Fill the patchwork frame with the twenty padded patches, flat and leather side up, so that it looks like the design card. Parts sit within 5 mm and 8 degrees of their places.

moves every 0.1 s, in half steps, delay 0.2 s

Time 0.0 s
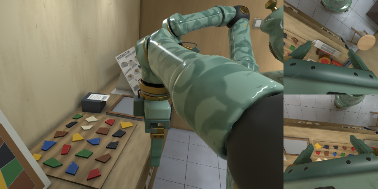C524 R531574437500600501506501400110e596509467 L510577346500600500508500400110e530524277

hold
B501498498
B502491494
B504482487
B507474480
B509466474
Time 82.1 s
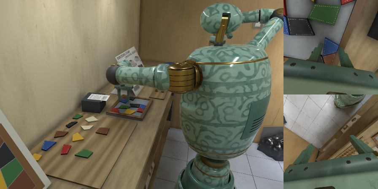C524 R620574572500600500423500437110e682509536 L477642544499600500403500524049e475576473

L472474426500452500500
L461480400500436500500e454466407
L454486382499424497500
L450492373499416497497
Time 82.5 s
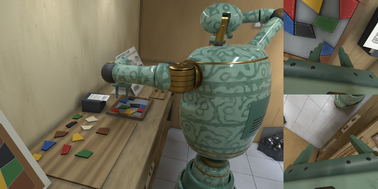C524 R620574572500600500423500436110e682509536 L474636535499600500400499504049e469571464

L448496370498412499500
L446498369498412499500
L443498369498414499500
L440500370498414499500
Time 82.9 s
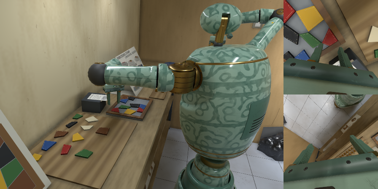C524 R620574572500600500423500437110e682509536 L464634510499600500414500449046e462566440

L438500371500414500500
L433500371500412500500
L432500373498412499500
L430500374498414499500
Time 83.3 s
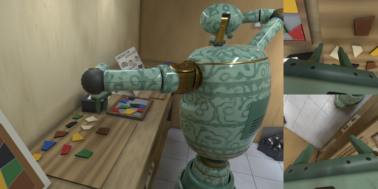C524 R620574572500600500423500437110e682509536 L452634484500600500460500408046e463564414

L426500376500414500500
L423500377500414500500
L420500378498414499500
L420498379497416501500
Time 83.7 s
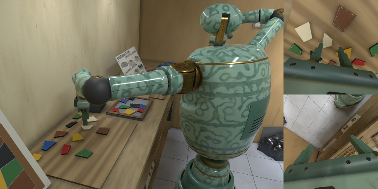C524 R620574572500600500423500437110e682509536 L438634458500600500522500402046e471565395

L417498380499414502500
L414500381499416502500
L419506388499422502500
L429510405499430502500
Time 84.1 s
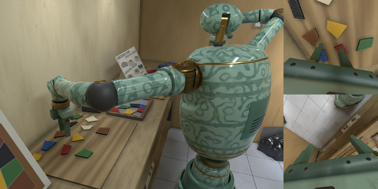C524 R620574572500600500423500437110e682509536 L421634433501600500575500433046e475565388

L443514424499444502500
L457514445499460502500
L472514464499476502500
L484510483497488501500
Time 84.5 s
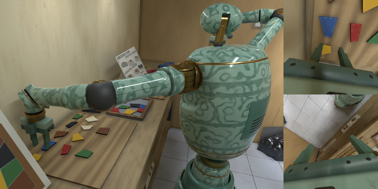C524 R620574572500600500423500437110e682509536 L407636412501600501598499478046e473565391

L494504494
L497500501499500502500
hold
hold
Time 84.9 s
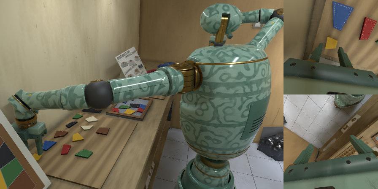C524 R620574572500600500423500437110e682509536 L403638407501600500600499491046e471567394

L502500501500500500500
hold
Re505510507 L502506501500498500500
L501518503500496500500
L503526504500494500500
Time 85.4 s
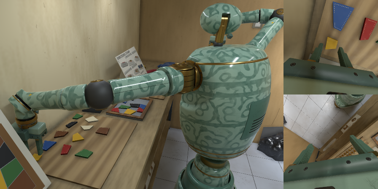C524 R620574572501600500423501437110e682509536 L403638407500600500600500491046e471566394

L504526502
L502520501
L500510500
L500502500500500500495
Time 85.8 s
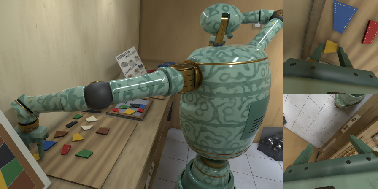C524 R620574572500600500423500437110e683510537 L403643408500600500600500494046e471568395

hold
hold
L500500500500500500495
hold
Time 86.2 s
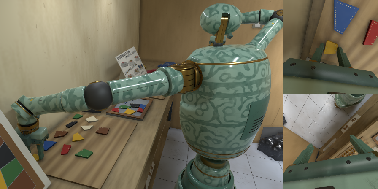C524 R620574572500600500423500437110e683510537 L403644408500600500600500494041e471568395

L502498501500500500495
hold
L501498498
L501494498
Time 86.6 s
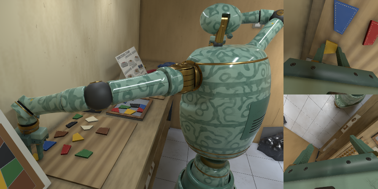C524 R620574572500600500423500437110e683510537 L403644408500600500600500494034e471568395

L500484500500500500495
L506474510500504500500
L517466527500512500500
L534468550500524500500
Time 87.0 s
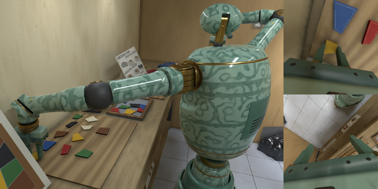C524 R620574572501600500423501437110e683510537 L403642408500600500600500494034e471568395

L551472575500536500500
L563480593500544500500
L570488606501550498500
L573494614501554498500
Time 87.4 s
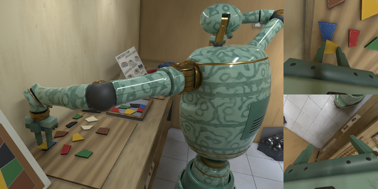C524 R620574572501600500423501437110e683510537 L411636420499600499597501474034e474566390

L576498616501554498500
L576500616501554498500
L573500617501554498500
L570502615499554497500e471500555
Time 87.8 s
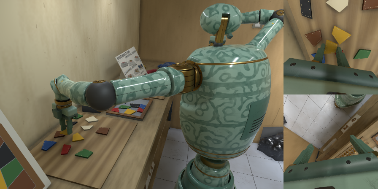C524 R620574572501600500423501437110e683510537 L426635443499600499580501440034e474565390

L570500615499554497500
L567498616501554498500
L567500616501554498500
L565500616501554498500
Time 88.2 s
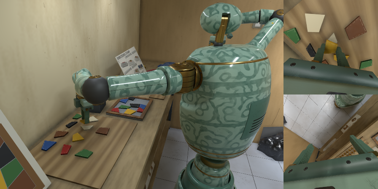C524 R620574572501600500423501437110e683510537 L440635467500600499551499414034e468566401

L563500616501552498500
L563500616501554498500
L561500615502552501500e491502604
L558500615502554501500
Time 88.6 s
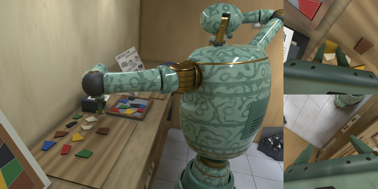C524 R620574572501600500423501437110e683510537 L453635491500600499515499401034e463568419

L557498617502554501500
L556502612501550498500
L550508602500546500500
L540514585502538501500
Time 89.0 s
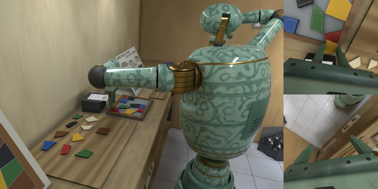C524 R620574572501600500423501437110e683510537 L465635516500600499476499403034e462569442

L532518567502530501500
L519518544502520501500
L510514524502512501500
L504508509
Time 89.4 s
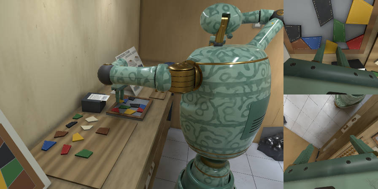C524 R620574572501600500423501437110e683510537 L473638532500600498452498412034e468572461

L501504503
hold
hold
hold
